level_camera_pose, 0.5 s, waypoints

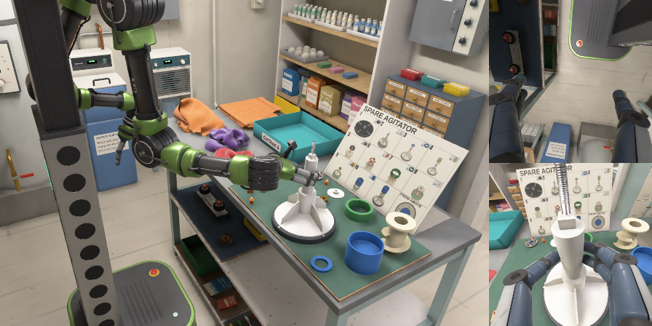R 202 588 969, 79 42 45, 50 -1 -86, 29, tips 0 -22 144, 12 24 147, -12 23 146. L -425 802 1415, 9 99 5, -86 10 -50, 126, tips 0 75 145, 12 -74 147, -12 -74 147. Base. Camera 1645, 2 50 87, 100 -3 0
R551647492579542545550499414029t500500500i500500500m500500500 L394700604509599505414510450126t500500500i500500500m500500500 B500500500

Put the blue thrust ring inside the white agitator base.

R551648493578542545550500414126t500449502i500550500m500551500
